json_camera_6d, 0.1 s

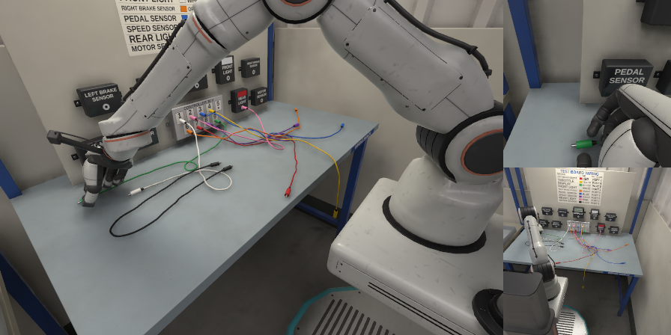R -448 83 668, -44 86 26, -44 -46 77, 15, tips 24 41 154, 24 93 157, 9 62 105, -14 57 94, -30 56 84. Base. Camera 422, -2 -86 -52
{"arm": {"position": [-0.448, 0.083, 0.668], "rotation": [-0.784, -0.222, -0.579, -0.442, -0.455, 0.773], "gripper": 0.015, "thumb": [0.024, 0.041, 0.154], "index": [0.024, 0.093, 0.157], "middle": [0.009, 0.062, 0.105], "ring": [-0.014, 0.057, 0.094], "little": [-0.030, 0.056, 0.084]}, "base": [0.000, 0.000, 0.000]}

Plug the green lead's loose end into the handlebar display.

{"arm": {"position": [-0.456, 0.083, 0.679], "rotation": [-0.781, -0.220, -0.584, -0.447, -0.455, 0.770], "gripper": 0.015, "thumb": [0.024, 0.041, 0.154], "index": [0.024, 0.093, 0.157], "middle": [0.008, 0.062, 0.105], "ring": [-0.014, 0.058, 0.093], "little": [-0.030, 0.056, 0.084]}, "base": [0.000, 0.000, 0.000]}
